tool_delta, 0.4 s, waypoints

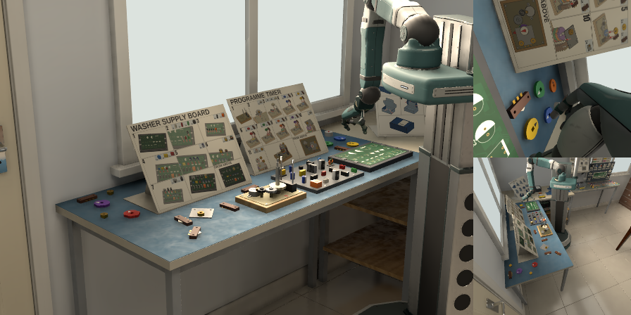R 474 749 2693, 37 82 43, -76 0 65, 41, tips 15 8 124, 15 85 125, 6 44 74. Base. Camera 1625, 0 31 95, 100 1 0

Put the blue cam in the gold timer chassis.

R507500511500500500501t500500500i500500500m500500500 B500500500
